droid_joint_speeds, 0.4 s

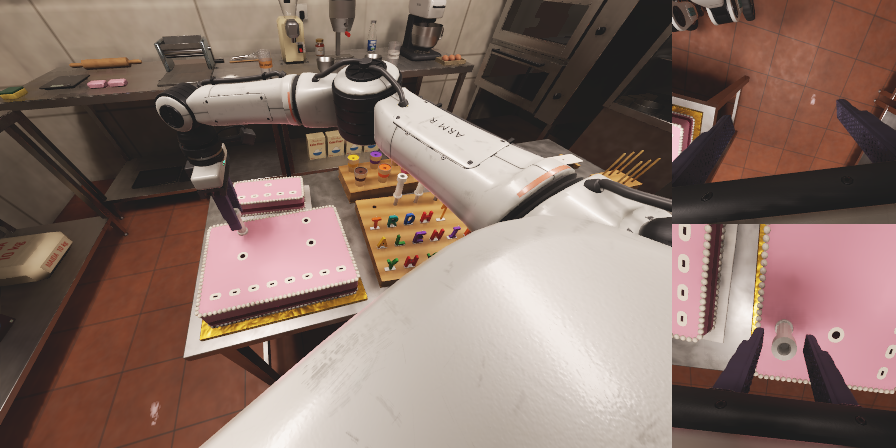R joints 95 12 -103 55 101 -83 -23, 593 -104 141, 0 0 -100, -90 43 0, 50. L joints 121 73 -92 112 109 -112 43, 360 360 327, 0 1 -100, 0 100 1, 128. Torso joints 386. Base. Head -39 48. Camera 131 -50 553, 52 -42 -75, -63 -78 0

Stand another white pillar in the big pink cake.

[0.16, 0.13, 0.09, 0.15, 0.03, -0.17, 0.03, 0.61, 0.00, 0.00, 0.00, 0.00, 0.00, 0.00, 0.00, 0.00, 0.000, 0.000, 0.000, 0.000, 0.00, 0.00]
